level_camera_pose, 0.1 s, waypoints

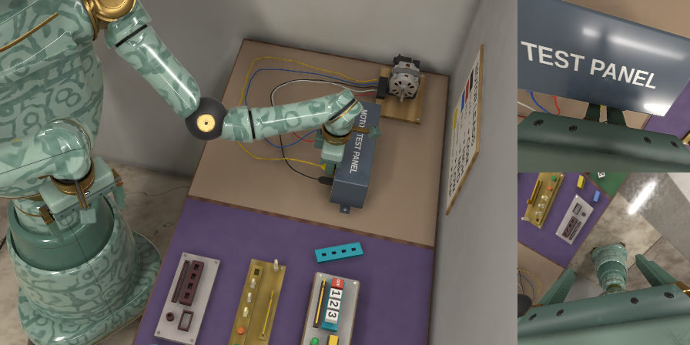R -276 966 592, 0 100 0, -79 0 -61, 110. L 200 1235 913, 0 100 0, -23 0 -97, 12. Base. Camera 2086, 2 81 59, 100 -2 0
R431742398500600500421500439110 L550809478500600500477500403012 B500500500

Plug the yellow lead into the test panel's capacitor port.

L550809478500600500478500402000
